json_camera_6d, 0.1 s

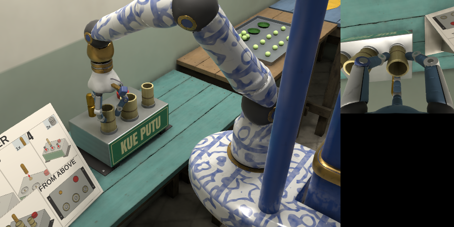R -187 -1 1145, 1 83 56, -97 14 -20, 40, tips 0 -26 146, 24 14 146, -26 15 146. Base. Camera 1573, 0 -82 -57
{"arm": {"position": [-0.187, -0.001, 1.145], "rotation": [0.239, 0.541, -0.806, -0.971, 0.138, -0.195], "gripper": 0.040, "thumb": [0.000, -0.026, 0.146], "index": [0.024, 0.014, 0.146], "middle": [-0.026, 0.015, 0.146]}, "base": [0.000, 0.000, 0.000]}

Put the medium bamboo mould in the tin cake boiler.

{"arm": {"position": [-0.187, 0.003, 1.148], "rotation": [0.240, 0.541, -0.806, -0.971, 0.138, -0.196], "gripper": 0.025, "thumb": [0.000, -0.015, 0.143], "index": [0.010, 0.007, 0.141], "middle": [-0.012, 0.007, 0.141]}, "base": [0.000, 0.000, 0.000]}
